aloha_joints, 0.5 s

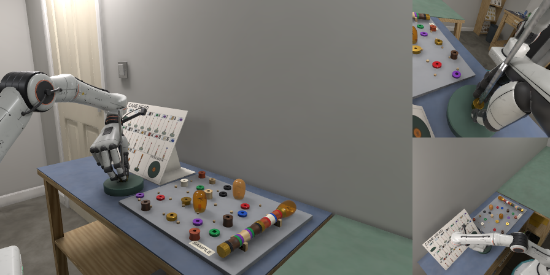R joints -42 43 64 -78 150 118, 518 286 52, 14 -23 -96, -69 -72 7, 22, tips 20 44 177, 34 87 178, 9 87 178, -14 60 80, -31 59 72. Torso joints 328. Base. Camera 220 -689 429, 54 80 -24, 83 -56 0
[-0.738, 0.749, 1.115, -1.363, 2.624, 2.052, 0.16, 0.020, 0.044, 0.177, 0.034, 0.087, 0.178, 0.009, 0.087, 0.178, -0.014, 0.060, 0.080, -0.031, 0.059, 0.072, 0.328, 0.000, 0.000, 0.000]

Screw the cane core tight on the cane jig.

[-0.824, 0.569, 1.408, -1.257, 2.174, 2.077, 0.29, 0.021, 0.034, 0.177, 0.033, 0.096, 0.178, 0.009, 0.096, 0.177, -0.014, 0.058, 0.088, -0.030, 0.057, 0.079, 0.328, 0.000, 0.000, 0.000]
